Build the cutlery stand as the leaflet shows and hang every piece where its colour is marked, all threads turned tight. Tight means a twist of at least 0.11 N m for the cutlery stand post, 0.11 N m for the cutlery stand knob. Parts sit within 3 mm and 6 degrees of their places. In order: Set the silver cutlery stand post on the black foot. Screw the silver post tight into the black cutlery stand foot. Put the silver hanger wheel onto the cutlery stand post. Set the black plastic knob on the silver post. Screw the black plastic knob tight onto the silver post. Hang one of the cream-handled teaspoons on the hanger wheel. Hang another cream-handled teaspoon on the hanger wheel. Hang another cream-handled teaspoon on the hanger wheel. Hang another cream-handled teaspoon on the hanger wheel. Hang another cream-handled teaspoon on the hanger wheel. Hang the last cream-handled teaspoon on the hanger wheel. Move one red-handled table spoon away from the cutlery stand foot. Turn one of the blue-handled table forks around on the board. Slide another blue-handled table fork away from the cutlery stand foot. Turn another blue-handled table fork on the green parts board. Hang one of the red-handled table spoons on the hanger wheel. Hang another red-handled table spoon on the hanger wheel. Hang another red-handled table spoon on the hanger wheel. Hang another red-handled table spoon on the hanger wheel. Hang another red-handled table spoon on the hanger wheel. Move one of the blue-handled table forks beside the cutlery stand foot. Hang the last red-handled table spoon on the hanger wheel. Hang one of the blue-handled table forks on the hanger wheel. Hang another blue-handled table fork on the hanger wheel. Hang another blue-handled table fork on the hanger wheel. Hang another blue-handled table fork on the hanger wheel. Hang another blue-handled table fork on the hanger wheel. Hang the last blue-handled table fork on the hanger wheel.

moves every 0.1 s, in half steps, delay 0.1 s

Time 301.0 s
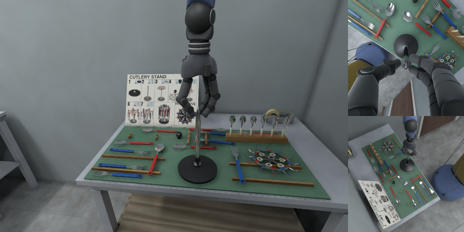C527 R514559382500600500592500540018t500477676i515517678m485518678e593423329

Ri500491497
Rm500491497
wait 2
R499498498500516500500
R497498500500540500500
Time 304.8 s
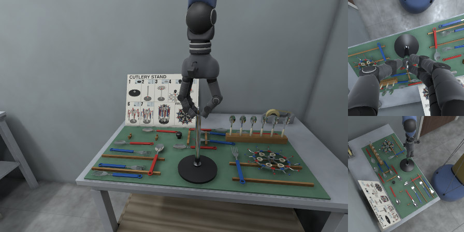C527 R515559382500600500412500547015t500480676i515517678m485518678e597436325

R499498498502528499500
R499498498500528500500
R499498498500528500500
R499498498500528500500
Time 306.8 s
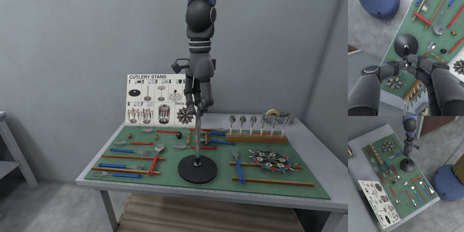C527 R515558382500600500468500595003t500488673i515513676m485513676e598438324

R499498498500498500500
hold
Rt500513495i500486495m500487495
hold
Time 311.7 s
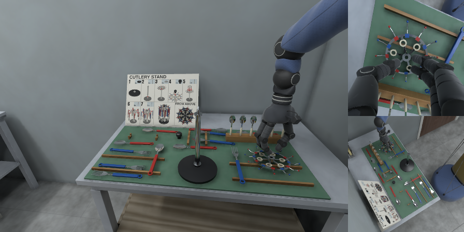C527 R587605392498599490401497487025t500475677i515523678m485523678e602451316

R494518499
R494522499501502502500
R496518498
R498512497
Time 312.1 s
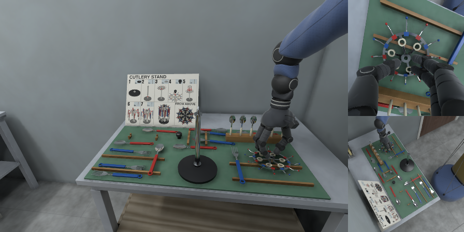C527 R587610392497599490401496488025t500475677i515523678m485523678e601453317

R498504497502500499500
hold
hold
hold
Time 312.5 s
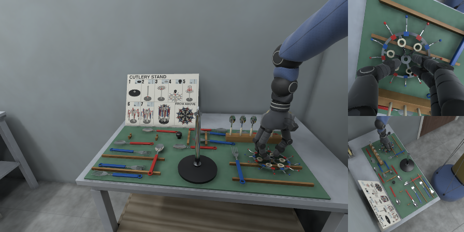C527 R587612392497600491401496488025t500475677i515523678m485523678e600455317

hold
R499496498
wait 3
R499498498
R498502497
R498506497
R498508497
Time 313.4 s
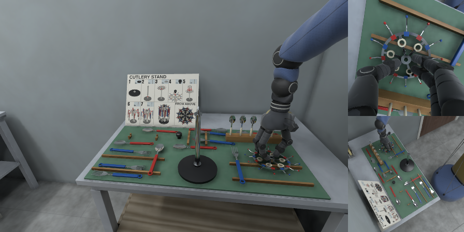C527 R587612392497600491401496488025t500475677i515523678m485523678e600455317

R498506497
R498506497
R498506497
R498506497
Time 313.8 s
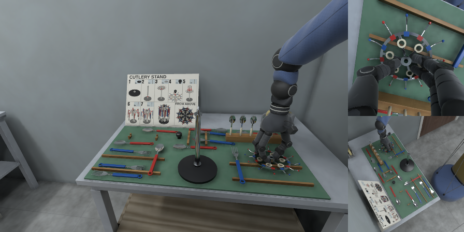C527 R587615391497600491401496488025t500475677i515523678m485523678e600456317

R498506497
R499496498
Rt500501500
hold
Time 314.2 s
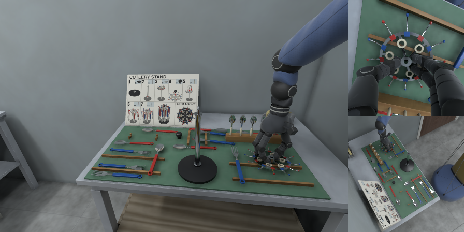C527 R587615391497600491401496488026t500475677i515524678m485523678e600457318

hold
Ri500499499
R496496498
hold
Ri500499500
Ri500501500m500494499
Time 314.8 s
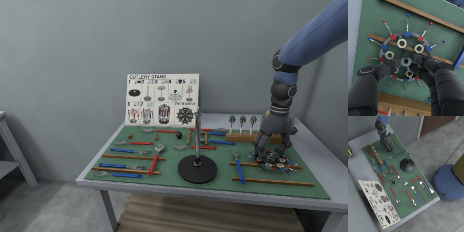C527 R587615391497600491401496488026t500475677i515524678m485523678e600457317

R499496498
Rm500494500
Rt500505498i500496499m500499499
Rt500511496i500491498m500496498
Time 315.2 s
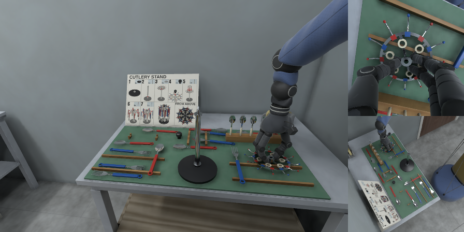C527 R587615391497600491401496488024t500475677i515525678m485519678e600457317

Rt500510497i500493498
Rt500506499i500495499
R496494498t500505499
R496488498i500495499
R499482498t500507497i500494498m500496499
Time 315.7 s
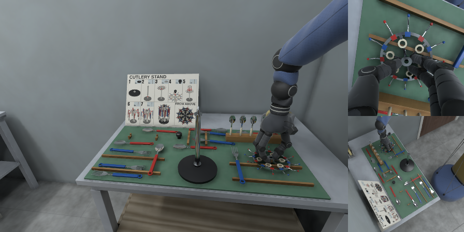C527 R587615391497600491401496488018t500479676i515522678m485517677e600456317

R499476498t500508497i500492498
R498468497
R497462500t500508497i500490497m500497499
R497462500t500509497i500489497m500496499
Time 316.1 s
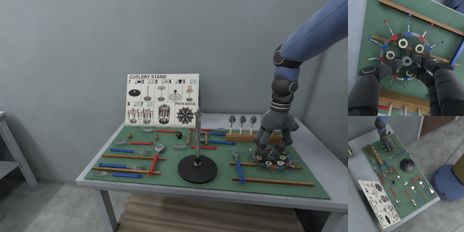C527 R587611391497600491401496488016t500480676i515522678m485515676e601454316

R497468500i500489496m500495499
R497476500t500510497i500488496
R497484500t500511496i500487495m500494498
R499490498
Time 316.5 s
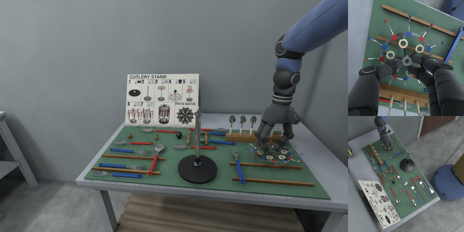C527 R587604391497600491401496488015t500481676i515522678m485515677e602451314

Rt500513495i500485495m500493497
hold
hold
R493480498500494500500
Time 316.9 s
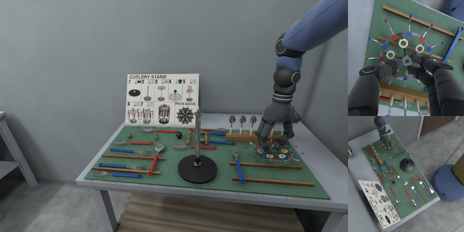C527 R587604392497600491401496488015t500481676i515522678m485515677e603451313

R485460496500488500500
R474432495500474503500e505466496
R458410494500460503500e505450494
R444392494501446504500t500514494i500484494m500492497e507446492
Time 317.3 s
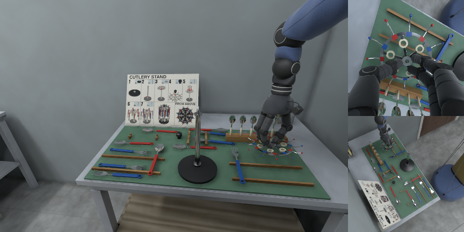C527 R583594391497600491404495474014t500481676i515522678m485515677e604447312

R434388492499438506500e507446492
R426386490499434506500e502444496
R420390489499432506500
R416394490498432504500
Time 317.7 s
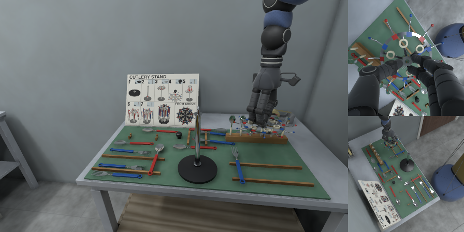C527 R569570389499600492426493433014t500481675i515522678m485514677e606434308

R409398488498432504500
R402406488498432507500e483452525
R395416486498432507500
R385430486496432505500
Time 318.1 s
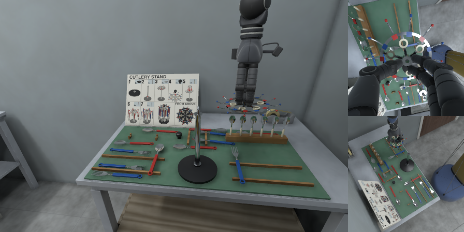C527 R550550387500600492468492406014t500481675i515522678m485514677e604423310

R381446484496434505500
R379470485498434507500e464474559
R384492484499438506500
R403512487498450504500
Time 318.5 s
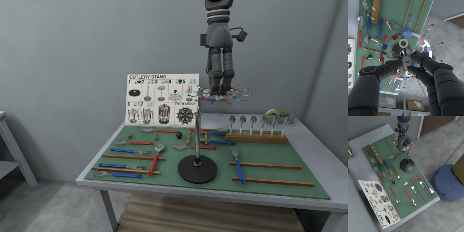C527 R525541383501600491517491402014t500481675i515522678m485514677e597416321

R430524490498466504500
R462522493500482503500
R482518493500492503500
Rt500513495i500483493m500493498
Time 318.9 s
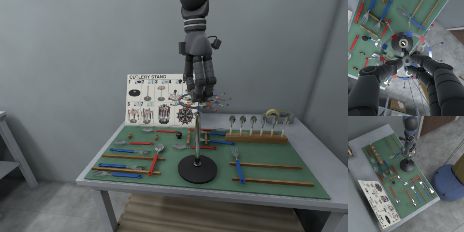C527 R513546382502600491539491408014t500481675i515522678m485514677e591417332

hold
hold
hold
hold
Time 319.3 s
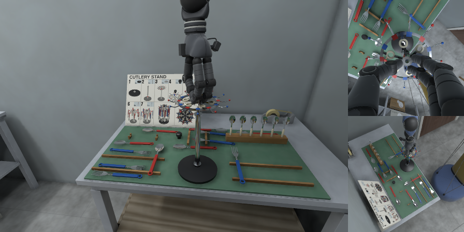C527 R512547382501600490539491408014t500481676i515522678m485514677e591418332

hold
R499504498
R499510498498500501500
R499512498
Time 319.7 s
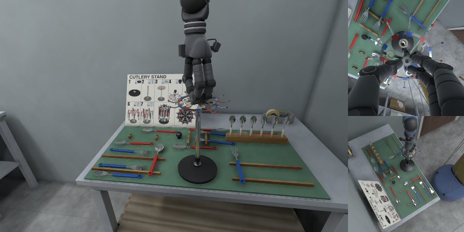C527 R512548382501600490539491408014t500481676i515522678m485514677e591418332

R499510498498500501500
R499504498
hold
hold
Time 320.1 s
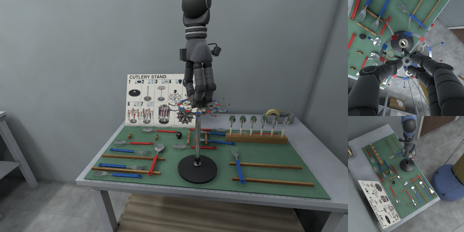C527 R513550382500599489539490409014t500481676i515522678m485514677e591420332

hold
R497498500
R497500500499500498500e496498505
R496504498e496500505
R496506498e500506503
R496508498e501510502
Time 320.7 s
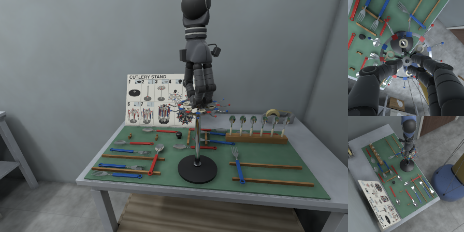C527 R513551382500599489539489409014t500481676i515522678m485514677e590419333

R497508500e502508499
R498510497e503510498
R498506497e503508498
R497506500
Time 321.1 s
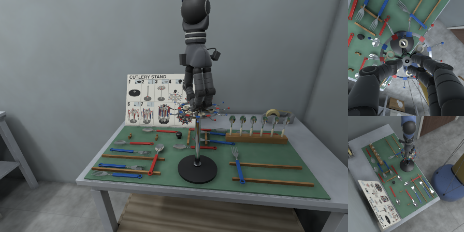C527 R513553382500599488539489409014t500481676i515522678m485514677e590421334

R498510497t500513496i500482493
R498508497
R499508498
R499508498
